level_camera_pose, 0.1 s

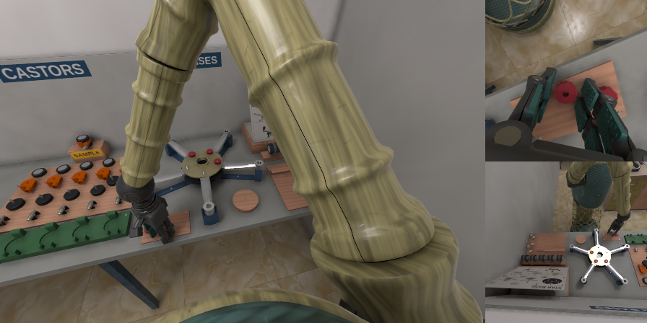R -267 604 330, 1 100 0, -90 1 43, 39. Base. Head -24 42. Camera 624, 0 66 75, 100 0 0
R433651333501600500410501543039 B500500500 E500500

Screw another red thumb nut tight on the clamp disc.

R433651332501600500410501543017 E501500
